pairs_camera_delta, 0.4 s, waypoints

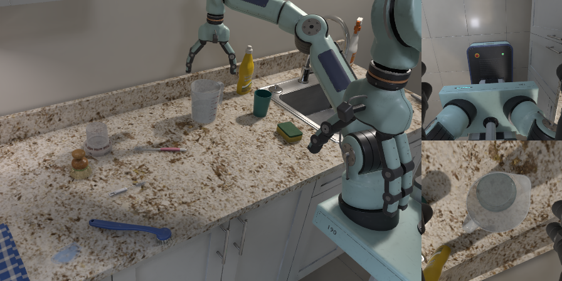R 1 -276 1555, -8 82 57, -100 -7 -4, 146, tips 0 -85 177, 15 84 178, -15 84 178. L 254 54 730, -8 82 57, -56 -51 65, 152, tips 0 92 177, 15 -91 178, -15 -91 178. Camera 897, 8 -82 -57

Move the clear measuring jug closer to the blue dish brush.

R: position x=-13 y=+3 z=+23 rotation rx=-0.1 ry=+8.7 rz=+5.8 grip=+1 thumb thumb_x=+0 thumb_y=+0 thumb_z=+0 index index_x=+0 index_y=+0 index_z=+0 middle middle_x=+0 middle_y=+0 middle_z=+0 | L: position x=+0 y=+0 z=+0 rotation rx=+0.0 ry=+0.0 rz=-0.1
